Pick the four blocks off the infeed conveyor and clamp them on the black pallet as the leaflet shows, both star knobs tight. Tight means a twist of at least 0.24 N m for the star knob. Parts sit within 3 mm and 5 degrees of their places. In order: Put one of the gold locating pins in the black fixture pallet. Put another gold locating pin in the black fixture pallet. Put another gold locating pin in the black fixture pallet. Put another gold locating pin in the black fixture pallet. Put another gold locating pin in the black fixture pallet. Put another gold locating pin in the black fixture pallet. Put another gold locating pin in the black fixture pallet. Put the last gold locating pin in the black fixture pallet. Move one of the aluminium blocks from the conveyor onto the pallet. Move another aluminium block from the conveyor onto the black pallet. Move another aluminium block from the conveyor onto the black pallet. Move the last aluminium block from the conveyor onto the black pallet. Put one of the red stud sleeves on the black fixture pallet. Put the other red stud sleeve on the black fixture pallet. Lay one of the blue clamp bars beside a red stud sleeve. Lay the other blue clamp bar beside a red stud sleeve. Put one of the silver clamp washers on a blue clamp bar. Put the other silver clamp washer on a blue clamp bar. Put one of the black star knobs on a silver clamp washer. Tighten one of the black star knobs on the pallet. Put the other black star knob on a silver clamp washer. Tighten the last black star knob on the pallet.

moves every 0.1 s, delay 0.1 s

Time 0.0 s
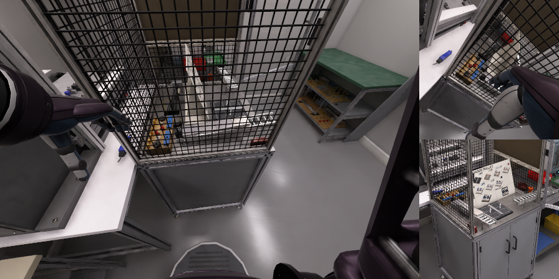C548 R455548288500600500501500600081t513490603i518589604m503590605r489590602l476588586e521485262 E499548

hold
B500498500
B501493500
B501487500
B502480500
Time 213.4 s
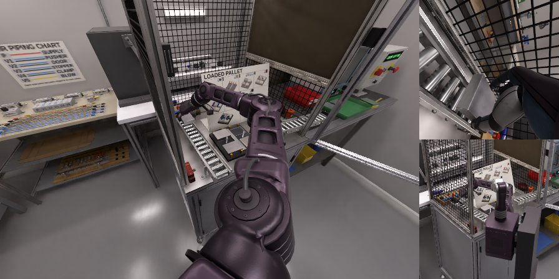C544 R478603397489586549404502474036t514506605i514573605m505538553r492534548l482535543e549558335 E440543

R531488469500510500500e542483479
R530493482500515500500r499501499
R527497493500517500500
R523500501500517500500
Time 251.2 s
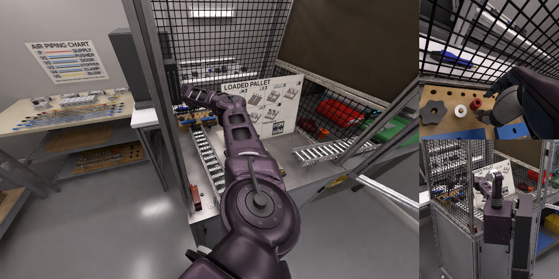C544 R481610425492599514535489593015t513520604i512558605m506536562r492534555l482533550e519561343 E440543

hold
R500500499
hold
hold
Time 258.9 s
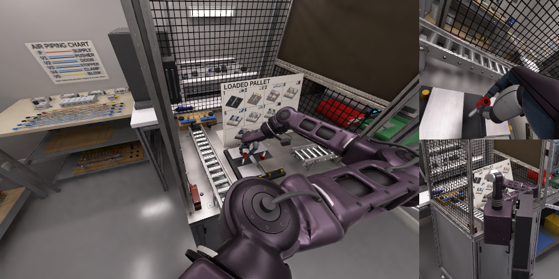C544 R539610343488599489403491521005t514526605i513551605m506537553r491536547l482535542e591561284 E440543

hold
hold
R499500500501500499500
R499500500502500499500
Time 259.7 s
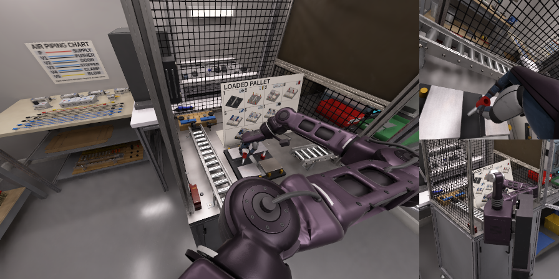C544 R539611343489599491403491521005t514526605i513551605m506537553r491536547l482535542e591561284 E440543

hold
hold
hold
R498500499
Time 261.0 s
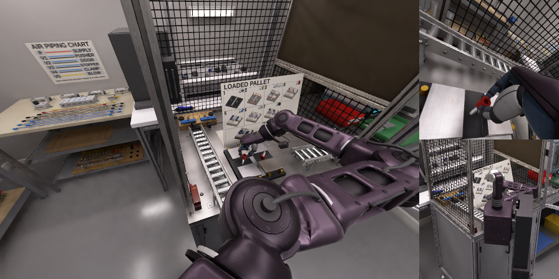C544 R539614343489599491403491521005t514527604i513551605m506537553r491536547l482535542e591562284 E440543

R498505500
R498505499
R499505499
R499505500
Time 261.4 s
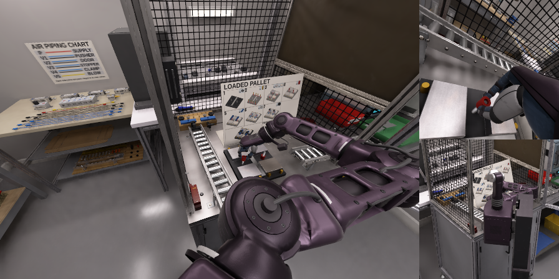C544 R539616343489599491403491521005t514527604i513551605m506537553r491536547l482535542e591564284 E440543

R499505500t500509497
R499505500
R499504500
R498504499
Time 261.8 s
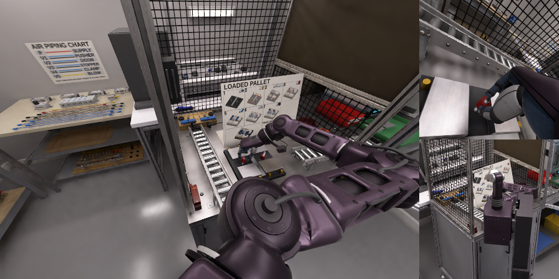C544 R539618343489599491403491521005t513526604i513551605m506537553r491536547l482535542e590564285 E440543

R498505499
R499505500
R499505500
R498505499
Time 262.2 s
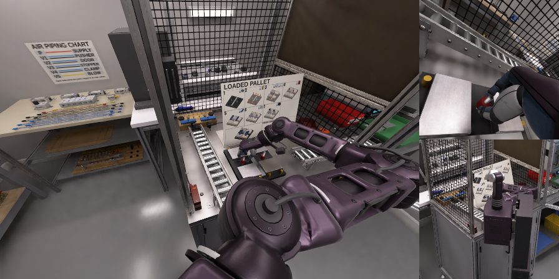C544 R539620343489599491403491521005t513526604i513551605m506537553r491536547l482535542e590565285 E440543

R498505499
R499504500
hold
hold
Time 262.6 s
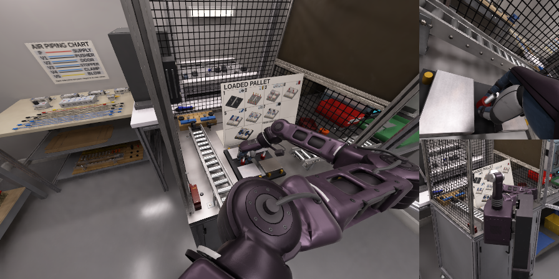C544 R539623343489599491403491521005t513527604i513551605m506537553r491536547l482535542e590566285 E440543

Rt500507498i501493498
Rt500502499i500498499
Rt500499500i500501500
Rt500497500i500503500
Rt500495500i500505500
Rt500489500i500511500m500501503r500499503l500499503
Rt500492500i500508500m500499506l501497503
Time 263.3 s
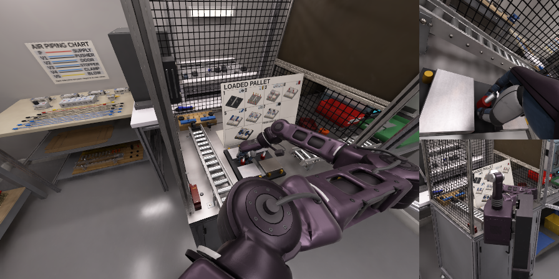C544 R539623343489599491403491521012t513522604i513556605m506538553r491536547l482535542e590566285 E440543

Rm500498506r500499506l500499504
Rt500499500m499499506r500499503l501498503
hold
Rr500500502l501499502
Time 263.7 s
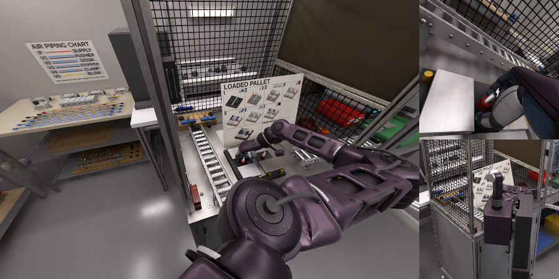C544 R539623343489599491403491521021t513516604i513563605m505536561r491534552l482533547e590566285 E440543

Rr500500503
R498499499m500500501r500500502
R498498499r500500502l500500501
R499496500
R499484500
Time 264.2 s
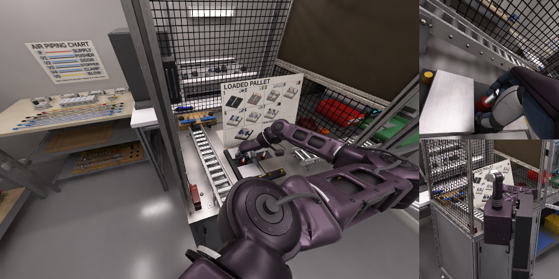C544 R539622343489599491403491521021t513516604i513563605m505536562r492534555l482532549e590566285 E440543

R496472500l500501501
R486467505501502500500
R474469514502505500500
R463478522503507501500
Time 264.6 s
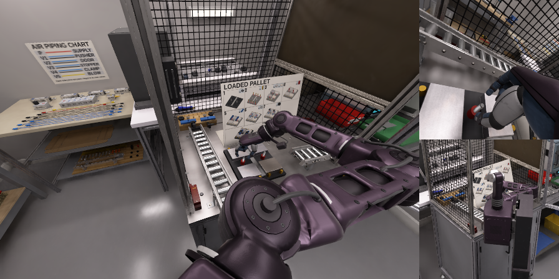C544 R536612344489599492403491522021t513516604i513563605m505536562r492534556l482533550e590562286 E440543

R456488526504508501500
R454491528504508501500
R454492528505508501500
R454492530505510500500
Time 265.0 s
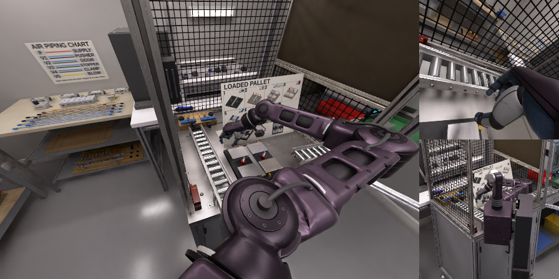C544 R520605356488599498406489532021t513516604i513563605m505536562r492534556l482533550e586557298 E440543

R455493531504512500500
R459494534504514500500e474495534
R465496535503517500500
R471497535502519501500
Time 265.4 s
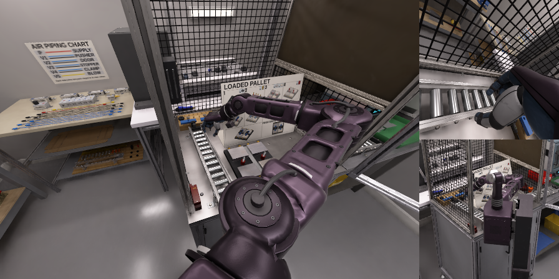C544 R500602372489599506414487550021t513516604i513563605m505536562r492534556l482533550e573553318 E440543

R477499533502519501500
R482500533502520500500
R483500535501520499500
R483500539501520500500
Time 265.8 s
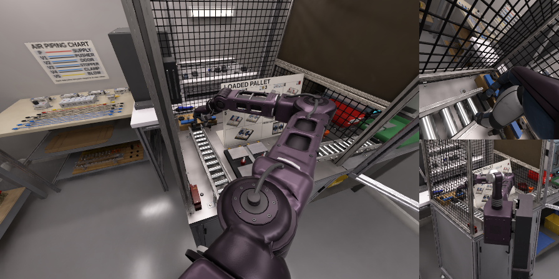C544 R492602385490599509429486569021t513516604i513563605m505536562r492534556l482533550e565553325 E440543

R484501541501519499500
R486501543501519498500
R490502543501519497500
R500505536502517492500
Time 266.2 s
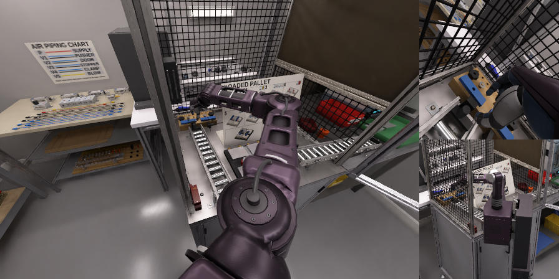C544 R485603406494599512455487588021t513516604i513563605m505536562r492534556l482533550e546558337 E440543

R510507527502514487500
R520509517502511484500
R526510509502508482500
R528510504502506482500
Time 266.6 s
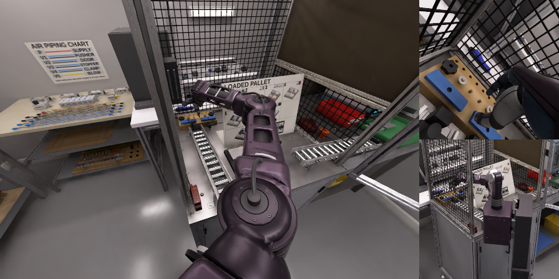C544 R491606416515598512470493595021t513516604i513563605m505536562r492534556l482533550e538560340 E440543

R528510502501505482500
R522508501500503486500
R515506500500502490500
R508503499500502494500
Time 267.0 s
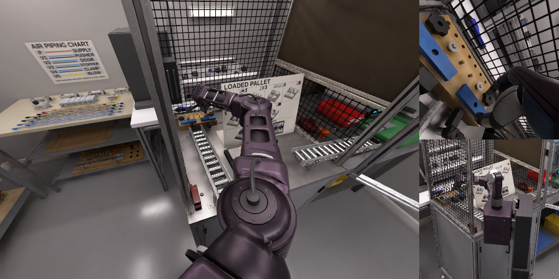C544 R501610417536593511475499597021t513516604i513563605m505536562r492534556l482533550e537561340 E440543

hold
R500499499
hold
hold
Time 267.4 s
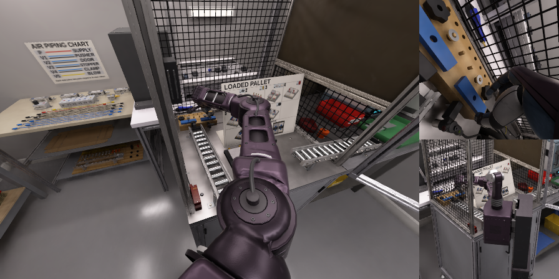C544 R503611417541591510476500597021t513516604i513563605m505536562r492534556l482533550e536561340 E440543

hold
R500499498
R501499498
R501499498
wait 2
R497504502
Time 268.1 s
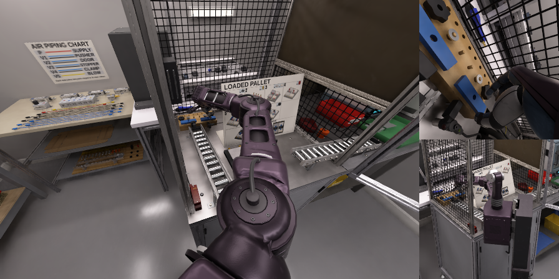C544 R504611417541591510476500597021t513516604i513563605m505536562r492534556l482533550e536561340 E440543

R494509505
R494511504
R496510501
R499509499
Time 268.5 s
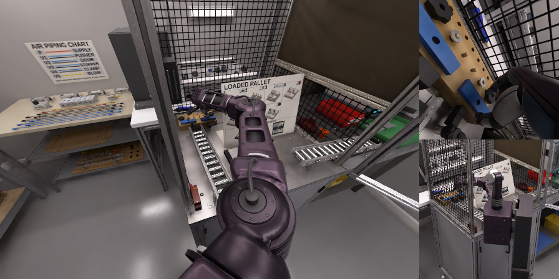C544 R502614419541591510476500597021t513516604i513563605m505536562r492534556l482533550e533563341 E440543

R500508499
R500505499
hold
hold
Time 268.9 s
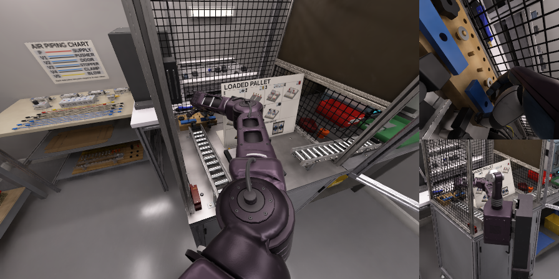C544 R502618419541591510476500597021t513516604i513563605m505536562r492534556l482533550e532564341 E440543

hold
Rt500504500i500495500
hold
Rt500504500i500495500
Rt500503500i500495500
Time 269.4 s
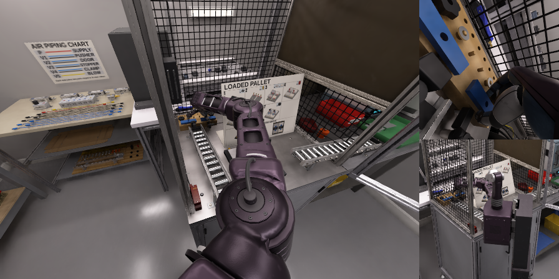C544 R502618419541591510476500597016t513519604i513559605m505536562r492534556l482533550e532564341 E440543

Rt500503500i500495500
Rt500503500i500495500
Rt500499500
Rt500504499i500494498r500500499
Rt500511497i501489496m500500498r500500497l500500498
Rt501516496i502486495m500500497l501500498
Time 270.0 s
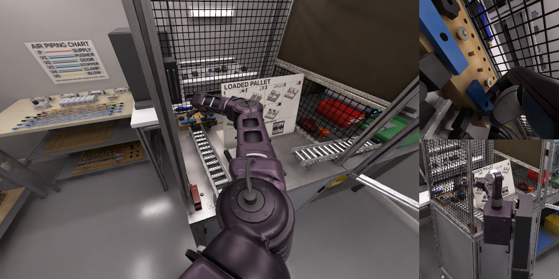C544 R502618419541591510476500597012t513520604i513554606m505536562r492534555l482533550e532564341 E440543

Rl501500498
Rm500500497r500500498l501500498
Rr500500498
Rm500500497r500500498l500500498
hold
R500497499m500500497r500500498l500500498
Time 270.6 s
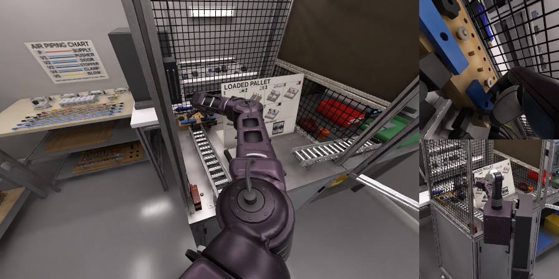C544 R502618419541591510476500597010t513522604i513553605m505537557r492534551l482533546e532564341 E440543

R499486498500500501500
R496474497500499502500
R487474495501498508500m500501498r500501498l500501498
R479480494500496514500
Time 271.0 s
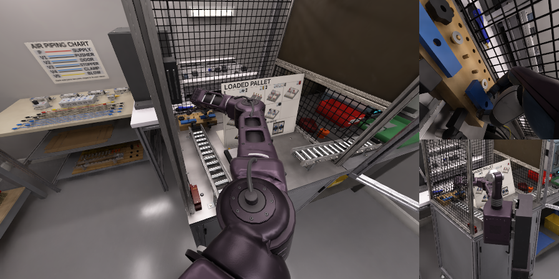C544 R500611419539592510475499597010t513522604i513553605m505537555r492534549l482533545e534562340 E440543

R475485494500495518500
R476487493500495518500
R478488488500493518500
R482489481499491516500r500501499l500501500
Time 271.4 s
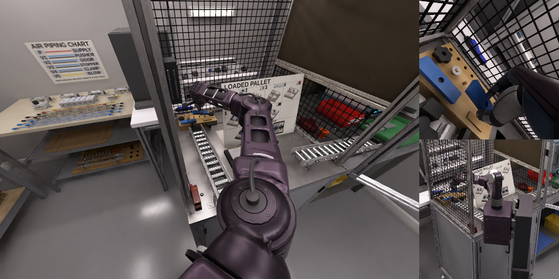C544 R490606417516598513470492595011t513522604i513553605m505538553r492535548l482534543e537561340 E440543

R492491472499488513500
R500493463499484509500
R509495456499482504500
R515497454499482501500e540490480
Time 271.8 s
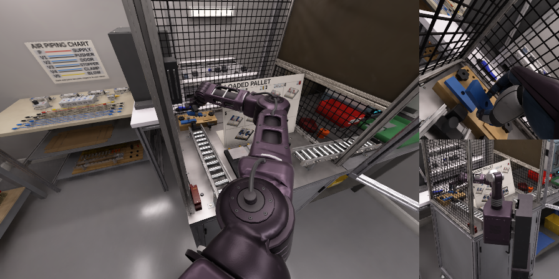C544 R485602406495599513456486588011t513522604i513553605m505538553r492535547l482535543e549558335 E440543

R518499454499481500500e538493478
R518499455499480500500
R519500457499480500500
R519501459499481500500
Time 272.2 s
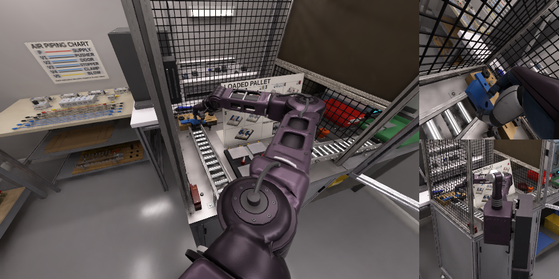C544 R491601387490599511433485573011t513522604i513553605m505538553r492535547l482535543e565554325 E440543

R518500461500482500500
R517500463500482500500
R514500470499485499500
R509500479499489499500
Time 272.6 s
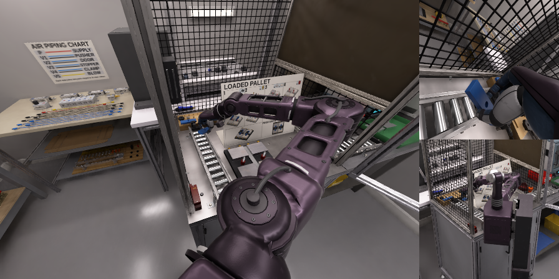C544 R499602370488599509416485552011t513522604i513553605m505538553r492535547l482535543e575550315 E440543

R504500489
R501500496499498500500
hold
hold
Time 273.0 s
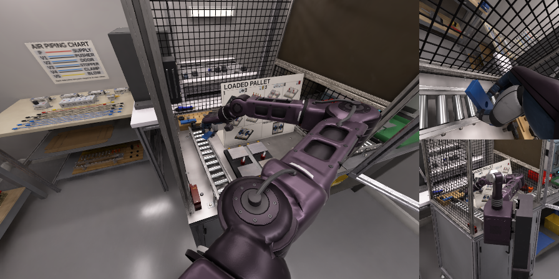C544 R501602364487599507411486543011t513522604i513553605m505538553r492535547l482535543e578550311 E440543

hold
hold
hold
R498500500
hold
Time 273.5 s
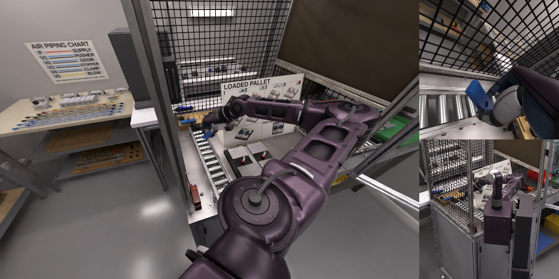C544 R501602364487599506411486543011t513522604i513553605m505538553r492535547l482535543e578550311 E440543

hold
hold
B498499496
B493497483
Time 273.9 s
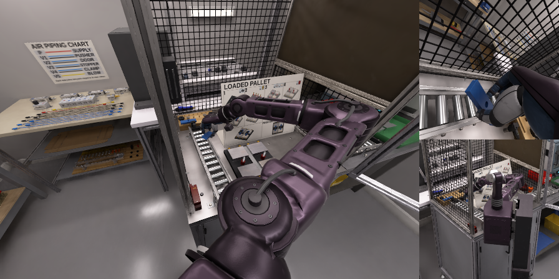C544 R501602365487599506411486543011t513522604i513553605m505538553r492535547l482535543e578551311 E440543

B486494465
R503498498 B480492450
B476491441
B475490439
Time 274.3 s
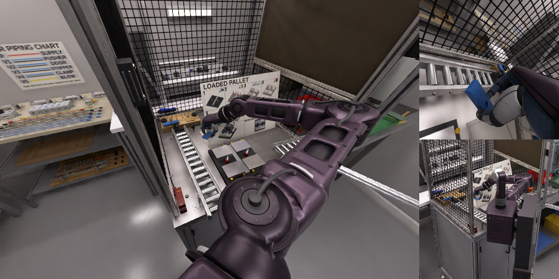C544 R501602365487599506411486543011t513522604i513553605m505538553r492535547l482535543e578550311 E440543

B476491441
B480492450
B486494465
B493497483
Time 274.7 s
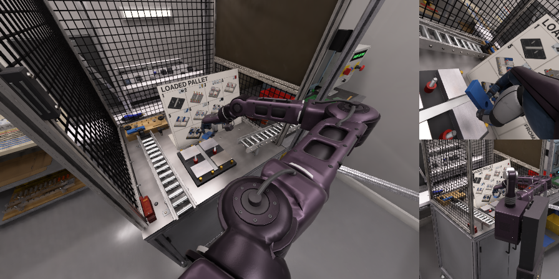C544 R501602365487599506411485543011t513522604i513553605m505538553r492535547l482535543e575551312 E440543

hold
hold
hold
hold
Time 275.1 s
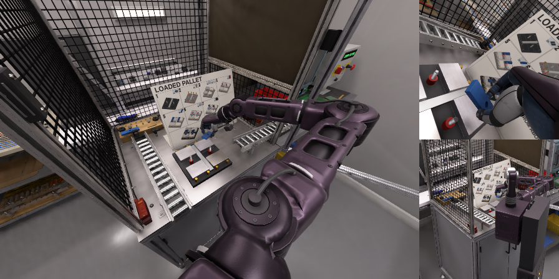C544 R501602365487599506411486543011t513522604i513553605m505538553r492535547l482535543e579550311 E440543

R501499498502496500500
R500500497504491499500
R500501495506487498500
R500501494508484498500
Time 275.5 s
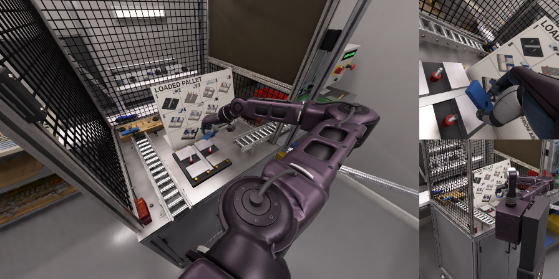C544 R502602364488599510406485532011t513522604i513553605m505538553r492535547l482535543e579552311 E440543

R501500495508483498500
R501501495508484498500
R501501494508483498500
R501501494508483498500
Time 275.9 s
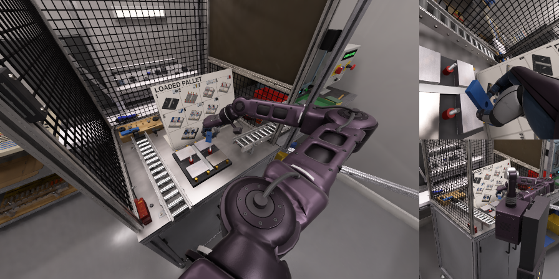C544 R502603362487597518401486509011t513522604i513553605m505538553r492535547l482535543e579554310 E440543

R501500495508483498500
R501501495507484498500
R501501495507484498500
R501501495508483498500
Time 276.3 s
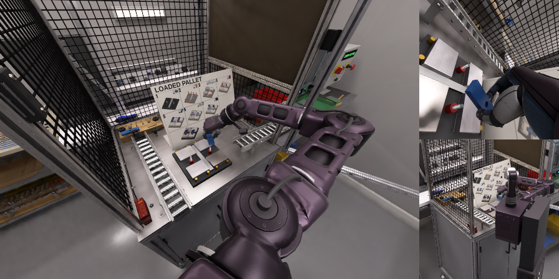C544 R503603360485595526402489482011t513522604i513553605m505538553r492535547l482535543e579557310 E440543

R501501495508483498500
R501502495508483498500
R502506495508484498500
R502510496507486498500
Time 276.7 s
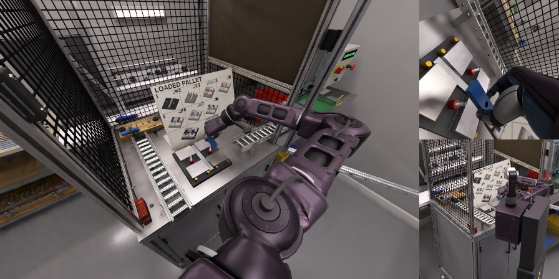C544 R504605359479592534411497454011t513522604i513553605m505538553r492535547l482535543e579559310 E440543

R501516497504491499500
R499519497502495499500
R499512498
hold
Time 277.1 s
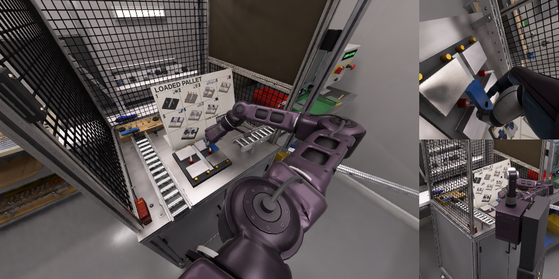C544 R504611358477591536416500446011t513522604i513553605m505538553r492535547l482535543e578560311 E440543

hold
hold
R498500499
R497501499
R498501499t501516495r499501500
